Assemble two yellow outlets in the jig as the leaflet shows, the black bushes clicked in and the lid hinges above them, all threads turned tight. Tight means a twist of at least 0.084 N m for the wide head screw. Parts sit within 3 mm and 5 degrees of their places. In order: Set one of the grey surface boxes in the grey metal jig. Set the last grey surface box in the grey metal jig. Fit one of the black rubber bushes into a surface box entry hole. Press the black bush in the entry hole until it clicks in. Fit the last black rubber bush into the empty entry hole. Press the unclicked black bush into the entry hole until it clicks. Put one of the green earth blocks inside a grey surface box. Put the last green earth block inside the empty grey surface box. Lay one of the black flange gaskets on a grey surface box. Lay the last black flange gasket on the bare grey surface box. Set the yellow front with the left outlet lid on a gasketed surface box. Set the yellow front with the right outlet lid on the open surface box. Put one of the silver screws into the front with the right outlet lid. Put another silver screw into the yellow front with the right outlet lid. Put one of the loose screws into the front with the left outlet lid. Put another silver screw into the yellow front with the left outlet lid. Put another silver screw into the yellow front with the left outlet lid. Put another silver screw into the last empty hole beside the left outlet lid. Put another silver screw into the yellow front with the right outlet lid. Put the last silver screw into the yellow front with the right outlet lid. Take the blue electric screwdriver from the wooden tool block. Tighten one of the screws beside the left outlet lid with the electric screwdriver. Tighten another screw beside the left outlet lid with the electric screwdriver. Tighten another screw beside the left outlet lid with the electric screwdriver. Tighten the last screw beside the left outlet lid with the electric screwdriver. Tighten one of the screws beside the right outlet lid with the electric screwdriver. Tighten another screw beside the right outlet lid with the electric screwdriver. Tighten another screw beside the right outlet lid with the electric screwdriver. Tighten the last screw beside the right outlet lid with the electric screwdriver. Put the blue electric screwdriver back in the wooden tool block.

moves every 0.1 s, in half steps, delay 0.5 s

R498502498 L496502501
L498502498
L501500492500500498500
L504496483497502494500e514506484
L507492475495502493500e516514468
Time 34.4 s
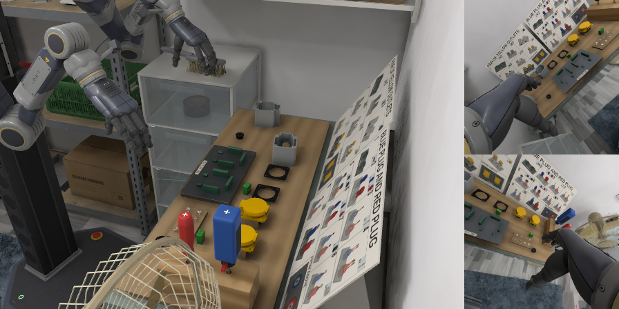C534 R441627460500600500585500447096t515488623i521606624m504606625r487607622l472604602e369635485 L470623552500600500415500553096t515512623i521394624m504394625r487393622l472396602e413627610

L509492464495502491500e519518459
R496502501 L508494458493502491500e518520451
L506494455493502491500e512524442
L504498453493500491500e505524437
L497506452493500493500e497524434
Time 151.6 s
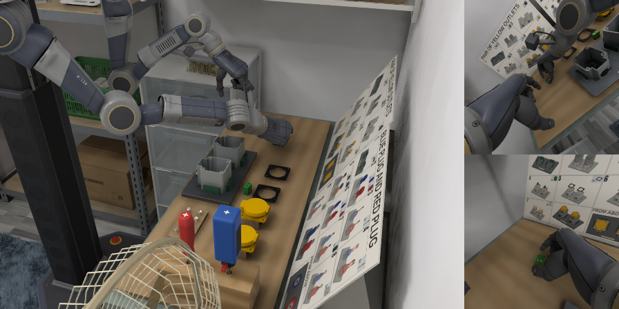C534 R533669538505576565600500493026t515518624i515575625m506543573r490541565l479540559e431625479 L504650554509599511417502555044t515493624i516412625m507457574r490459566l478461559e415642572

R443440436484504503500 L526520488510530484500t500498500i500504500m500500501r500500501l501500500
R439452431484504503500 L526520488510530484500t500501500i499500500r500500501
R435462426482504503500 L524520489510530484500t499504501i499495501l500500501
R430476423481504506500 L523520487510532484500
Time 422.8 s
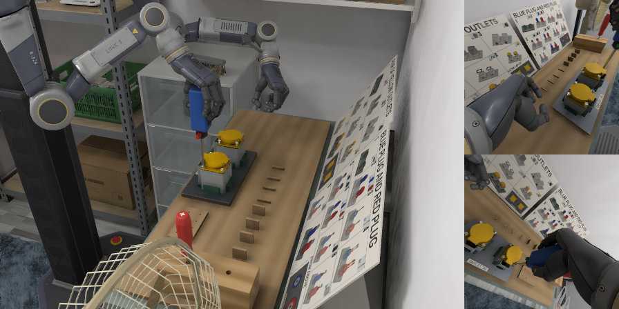C534 R483624484496598481595498469037t515520624i521571625m504572625r488573621l472568609e399613470 L521651534461587469438500578006t518468607i518438608m506456574r490460566l478461559e451606579

hold
hold
hold
R495512497t502522495i500491498
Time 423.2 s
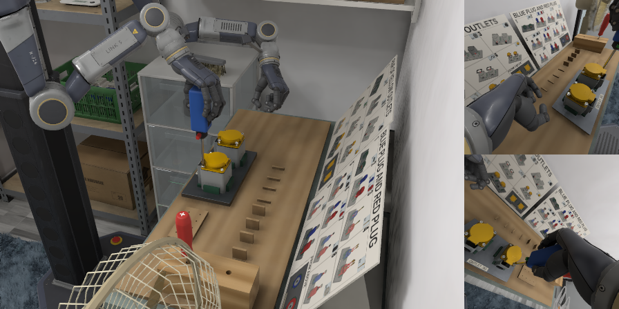C534 R483625484496598481595498469037t515520624i521571625m504572625r488573621l472568609e399613470 L521651534461587469438500578006t518468607i518438608m506456574r490460566l478461559e451606579

R495514497
Rt503522495m500495499
Rt504523495
Rt506525495
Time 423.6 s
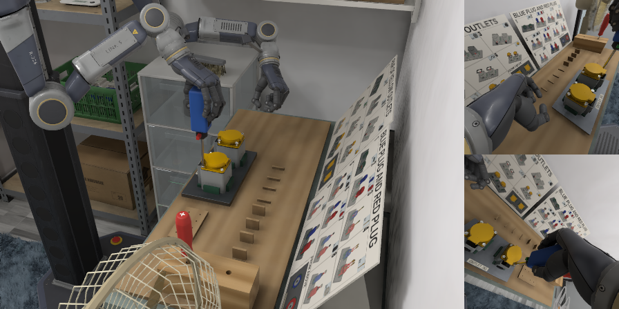C534 R483625484495598481595498469037t514519624i521571625m504572625r488573621l472568609e399613470 L521651534461587469438500578006t518468607i518438608m506456574r490460566l478461559e451606579

Rt506527493i500491498m500494498
Rt506526494
Rm500494499
hold
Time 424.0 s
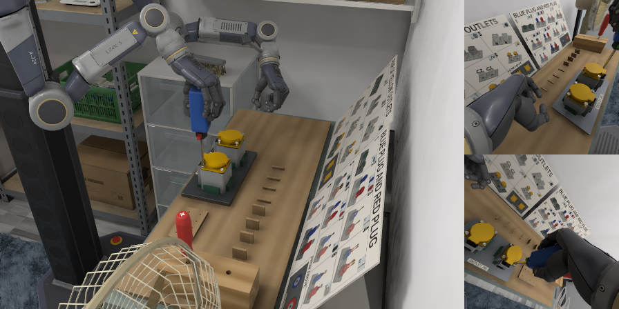C534 R483625484495598481595498469037t513519624i521570625m504572625r488574621l472568609e399613470 L521650534461587469438500578006t518468607i518438608m506456574r490460566l478461559e451606579

hold
hold
hold
Rt512527494i499496499m500496499
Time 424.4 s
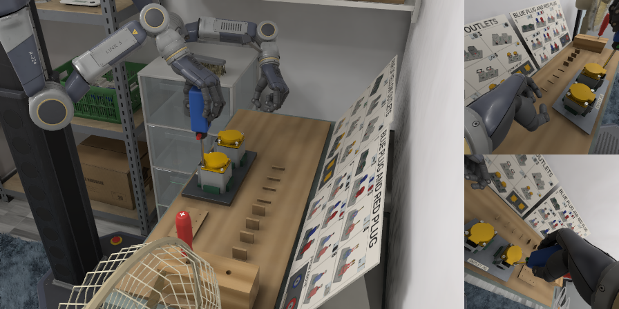C534 R483625484495598481595498469037t514519624i521570625m504572625r488574621l472568609e399613470 L521651534461587469438500578006t518468607i518438608m506456574r490460566l478461559e451606579

Rt516525495i499499500r499496499
Rt516522496i499500500m499497499
Rl500500499
Ri499498500l500501500
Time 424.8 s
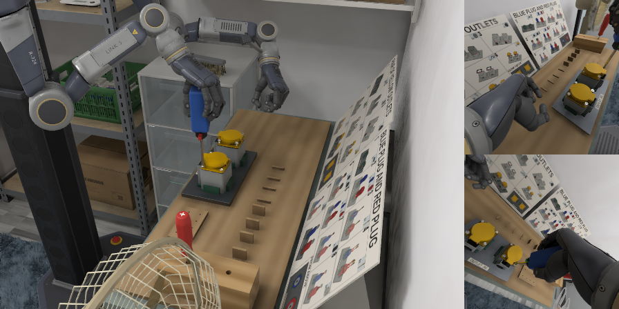C534 R483625484496598481596499470037t507517624i522567624m505572625r488576622l472568609e398613470 L521651534461587469438500578006t518468607i518438608m506456574r490460566l478461559e451606579

Rt517528493i499495499m499494499
Rt519532491i499492498m499493498r500495499l500499500
Rt519533490
Rt519532491m499492498
Rl500501500
hold
Rt517529493i499493499m499492499l501500500
Rt517527493m499493499
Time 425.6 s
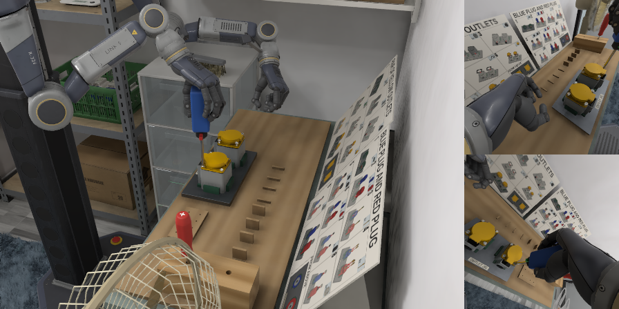C534 R483625484495598481596499471037t510518624i521569625m505573625r487577621l472568609e398613469 L521650534461587469438500578006t518468607i518438608m506456574r490460566l478461559e451606579

R497508497t516526494i499494499
R497506497t515524495i499495499m498494499r500496500
R497502497500498500500t514522495i499496499l499500500
R495496497500486500500t514521496
R493494498501476497500t513520496m499494499
R493494498501472497500t513524495i499493499m499493499r500495499l501500500
R493494498499472498500t510524494i499490498m499492498
R494492500499472498500t507524494r501495499
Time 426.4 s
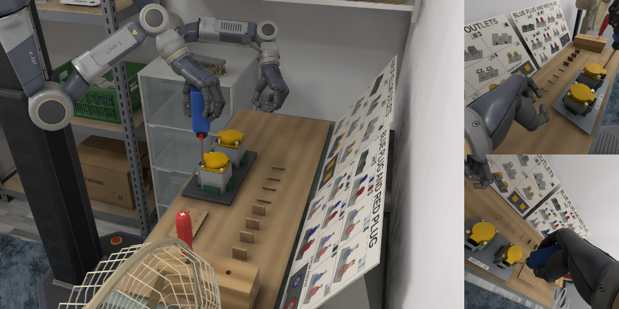C534 R483625484495598481596499472038t510518624i521569625m505574625r487577621l473567609e398613469 L521651534461587469438500578006t518468607i518438608m506456574r490460566l478461559e451606579

R494492500499474498500t505521495i500488497
R494492500499474498500t503519496i500489498m500493498
R496496499499480498500t500517496m501494498
R496498501499488498500t498516497i500490498
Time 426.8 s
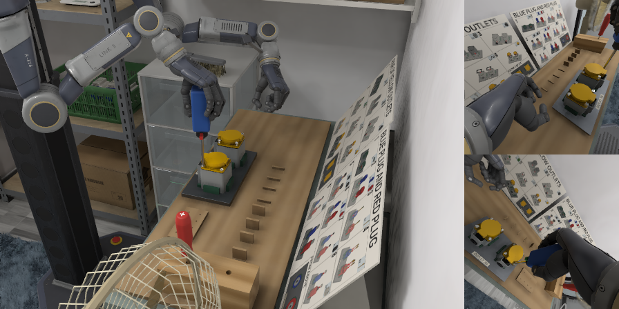C534 R482624484499598481600500492038t517521625i520572626m504574626r486575622l472568609e393614469 L521651534461587469438500578006t518468607i518438608m506456574r490460566l478461559e451606579

Rt497514497m500496499
R497500499500498500500t496514497i500491498
Rt496513497m500496499
Rt495513497
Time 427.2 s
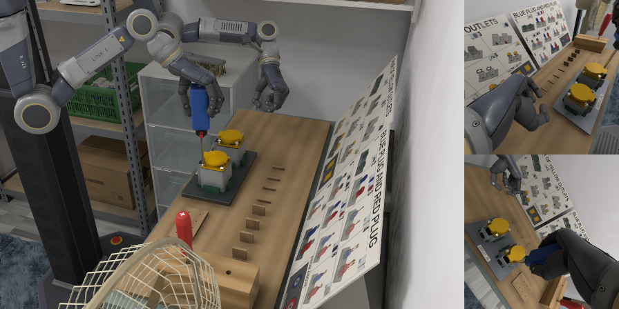C534 R481623484503598480599499513036t522521625i520573626m503573626r487572621l473567609e391614468 L521651534461587469438500578006t518468607i518438608m506456574r490460566l478461559e450606579

Rt496514497
Rt496517496i501491498m500495498
Rt497519496i501490498m500494498
R496492501
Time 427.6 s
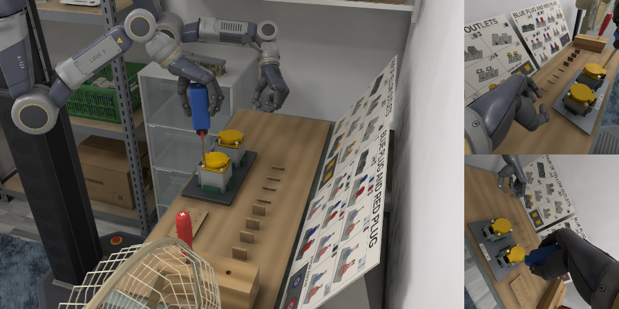C534 R481623484504598480599499517037t520521625i520573626m503573626r487572621l473567609e390614468 L521651534461587469438500578006t518468607i518438608m506456574r490460566l478461559e451606579

R496480501t497520495i500490498
R499466504500504500500
R503452510500512500500
R508452518500522500500t497519496e568488495
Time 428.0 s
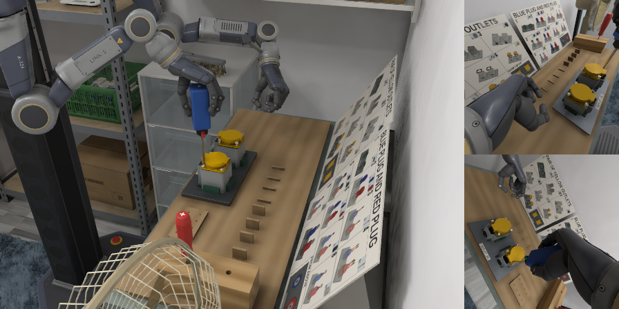C534 R481623484504598481599499517037t518520625i520572625m504573626r487573621l473567609e390614468 L521651534461587469438500578006t518468607i518438608m506456574r490460566l478461559e451606579

R510466524500530500500e567484500
R510482526500534500500
R511494528500532500500
R511508528499532498500t496518496i500491498
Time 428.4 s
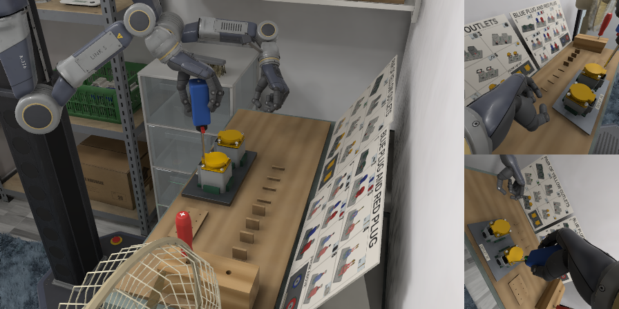C534 R481618484504598481599499514037t517520625i521572625m504573626r487574621l473567609e397613468 L521651534461587469438500578006t518468607i518438608m506456574r490460566l478461559e451606579

R510522526499534498500i500492498m501495498
R507528521500526500500
R504528511500514500500
R499522504500506500500t497520495i500491498m500494498
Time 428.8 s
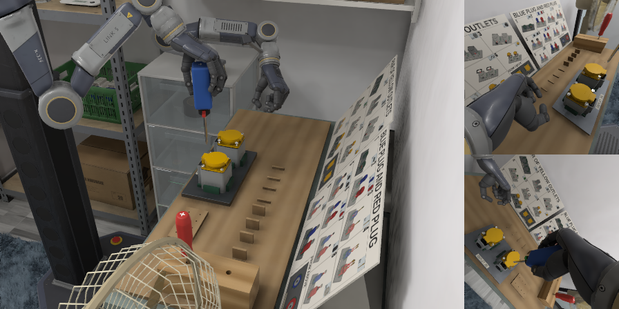C534 R485611491499598481599499489037t516520625i521572625m503573626r487574621l473567609e408610469 L521651534461587469438500578006t518468607i518438608m506456574r490460566l478461559e450606579

R496512501500502500500t498522494i500490498
R496506499500502500500t498523494m500493498
R497502499
hold
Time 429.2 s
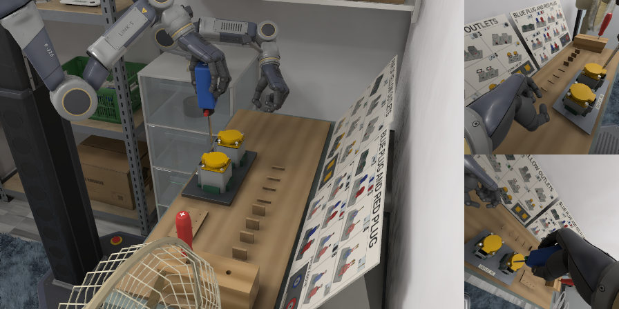C534 R487617495495598481595499470037t515520625i521571625m504573625r487574621l473567609e411609472 L521651534461587469438500578006t518468607i518438608m506456574r490460566l478461559e450606579

hold
hold
R497506499497500503500
R497514499496500506500
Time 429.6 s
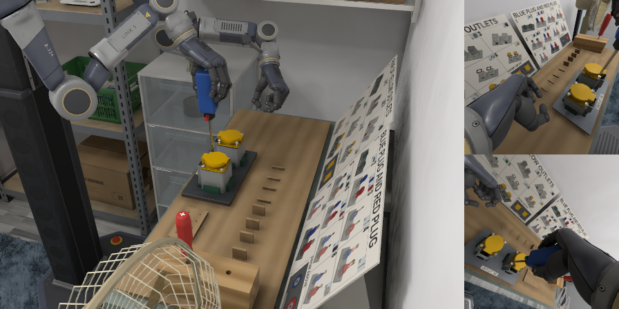C534 R487619496495598481595499468037t515520625i521571625m504573625r487574621l473567609e410610472 L521651534461587469438500578006t518468607i518438608m506456574r490460566l478461559e450606579

R498514501
R498510501499500503500
R496510499
R496508499t497522495
R497508499
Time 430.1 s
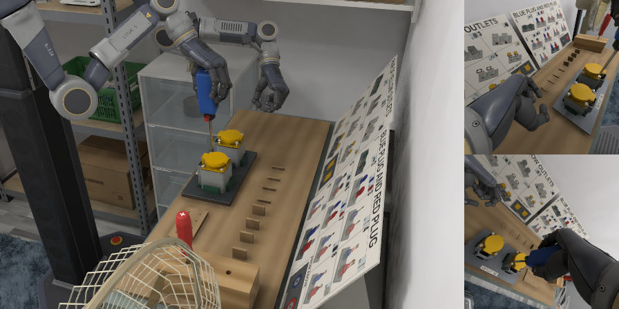C534 R487620496493598480595500468037t515520625i521571625m504573625r487574621l473567609e411609473 L521651534461587469438500578006t518468607i518438608m506456574r490460566l478461559e450606579

R497510499
R496512499
R496514499
R497516497
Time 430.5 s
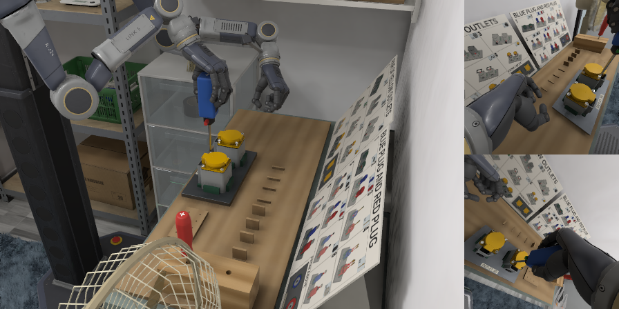C534 R487622496491597479595501468037t515520625i521571625m504573625r487574621l473567609e410609473 L521651534461587469438500578006t518468607i518438608m506456574r490460566l478461559e450606579

Rt499521495i500492499m500494499
hold
hold
hold
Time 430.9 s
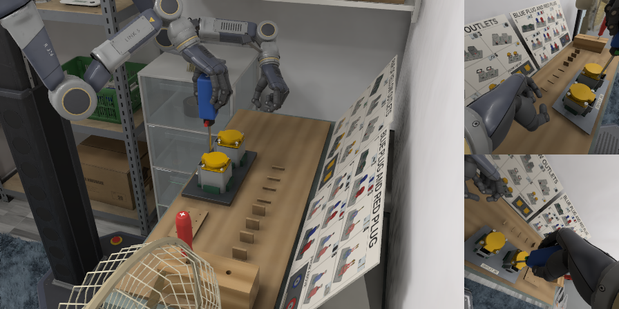C534 R487623496492597478595501468037t514520625i520571625m504573625r487574621l473568609e410610473 L521651534461587469438500578006t518468607i518438608m506456574r490460566l478461559e451606579

R495516497t500520495l499500500
Rt500520496
Rt500519496i500493499m500495499r501497500
Rt500522495i500492498
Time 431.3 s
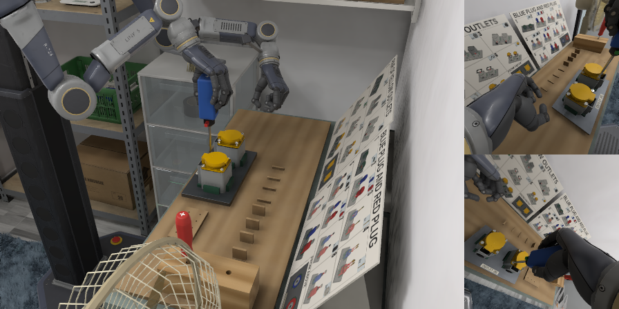C534 R487623496492597478595501468037t514519625i520571625m504573625r487574621l473568609e410610472 L521651534461587469438500578006t518468607i518438608m506456574r490460566l478461559e451606579

hold
hold
R493514498t500523494i500491498m501494498r500496499l501499500
Rt501525494i500490498m501493498
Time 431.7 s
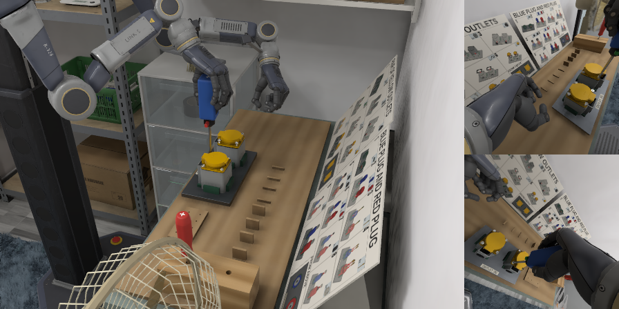C534 R487623496492597478595501468037t514519624i520571625m504573625r487574621l472568609e410610472 L521651534461587469438500578006t518468607i518438608m506456574r490460566l478461559e451606579

R496514499t501526494
Rt501526493i500489498m500493498
R495514497
hold
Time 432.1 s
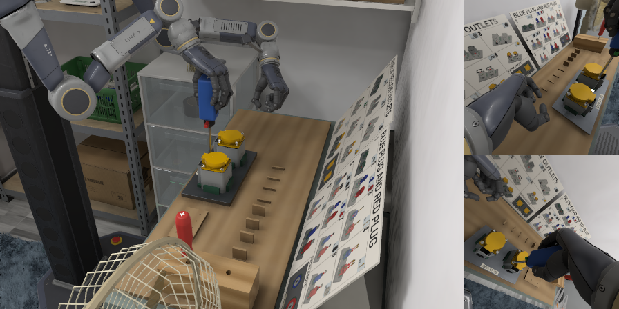C534 R487624496492597478595501468037t514519624i520571625m504573625r487574621l471568609e410610472 L521651534461587469438500578006t518468607i518438608m506456574r490460566l478461559e451606579

hold
Rt500525494i500489498
hold
R495514497t500524494i500490497
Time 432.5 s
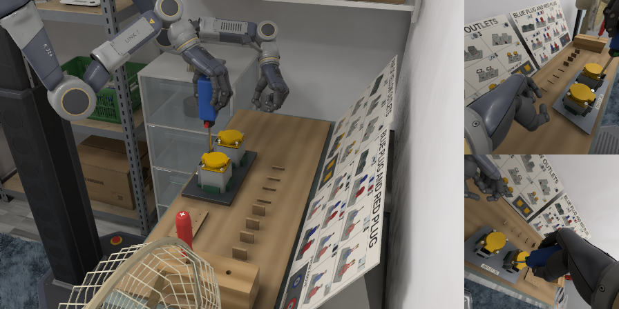C534 R487624496492597478595501468037t514520624i520571625m504572625r487574621l472567609e410610472 L521651534461587469438500578006t518468607i518438608m506456574r490460566l478461559e451606579

Rt500522495i500491498m500494499
Rt500521495r500497500
Rt500522495
Rt500523495m500494498
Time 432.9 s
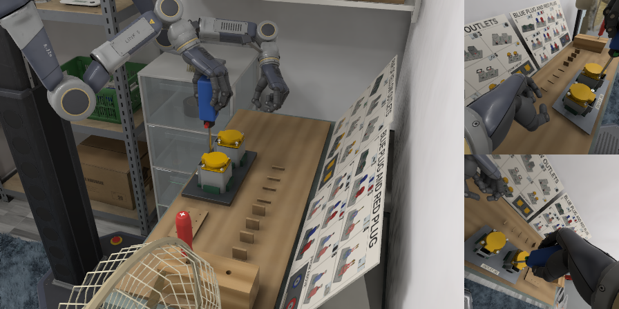C534 R487624496492597478595501468037t515520624i520571625m504572625r487574621l472567609e410610472 L521651534461587469438500578006t518468607i518438608m506456574r490460566l478461559e451606579

hold
R495514497
hold
hold
